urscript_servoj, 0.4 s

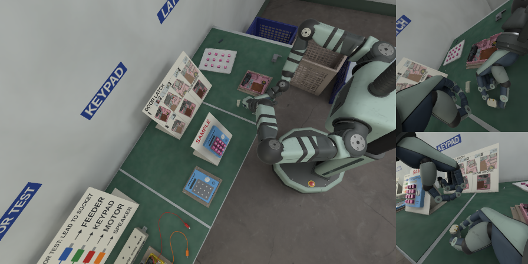R joints 101 10 24 109 -39 34 -10, 459 75 29, -7 86 -51, 100 7 -1, 9, tips 13 23 104, 13 51 105, 5 38 53, -9 36 47. L joints 113 40 62 118 43 16 -49, 488 96 88, 1 0 -100, -84 54 -1, 0, tips 15 -33 90, 17 -42 91, 6 -37 57, -8 -35 51. Torso joints 659. Base. Camera 321 608 1093, 33 -24 -91, -86 -48 -19
servoj([1.7616, 0.1708, 0.4224, 1.8972, -0.6870, 0.5989, -0.1730]) # right
rq_move(228) # right
set_thumb([0.013, 0.023, 0.104]) # right
set_index([0.013, 0.051, 0.105]) # right
set_middle([0.005, 0.038, 0.053]) # right
set_ring([-0.009, 0.036, 0.047]) # right
servoj([1.9784, 0.6923, 1.0838, 2.0644, 0.7535, 0.2799, -0.8481]) # left
rq_move(255) # left
set_thumb([0.015, -0.033, 0.090]) # left
set_index([0.017, -0.042, 0.091]) # left
set_middle([0.006, -0.037, 0.057]) # left
set_ring([-0.008, -0.035, 0.051]) # left
set_torso([0.659])
set_base([0.000, 0.000, 0.0000])

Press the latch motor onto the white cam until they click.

servoj([1.7493, 0.1695, 0.4198, 1.8948, -0.6977, 0.6022, -0.1843]) # right
rq_move(255) # right
set_thumb([0.014, 0.034, 0.101]) # right
set_index([0.015, 0.041, 0.102]) # right
set_thumb([0.015, -0.034, 0.089]) # left
set_index([0.017, -0.041, 0.090]) # left
set_middle([0.006, -0.037, 0.058]) # left
set_base([0.000, 0.000, 0.0001])
